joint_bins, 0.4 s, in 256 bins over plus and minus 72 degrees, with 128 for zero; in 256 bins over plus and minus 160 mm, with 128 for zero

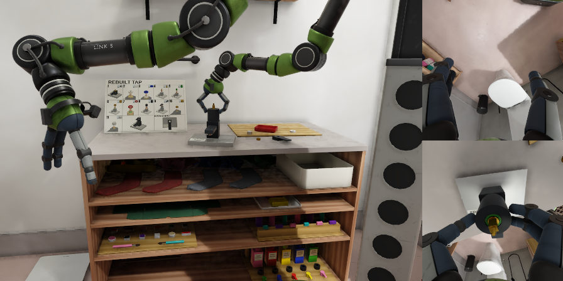R joints 1 17 77 19 -58 150, 633 -196 136, 0 0 -100, -91 -42 0, 51, tips 0 -35 132, 12 33 133, -12 33 133. L joints 41 32 52 -27 -114 -45, 443 593 129, 0 0 -100, -100 0 0, 126, tips 0 75 145, 12 -74 147, -12 -74 147. Torso joints 782. Base. Camera -142 906 344, 56 -79 -24, -81 -58 1

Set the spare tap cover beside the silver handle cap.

128 128 128 128 128 128 68 128 131 128 128 126 128 128 126 128 128 128 128 128 128 128 255 128 128 128 128 128 128 128 128 128 128 128 128 128
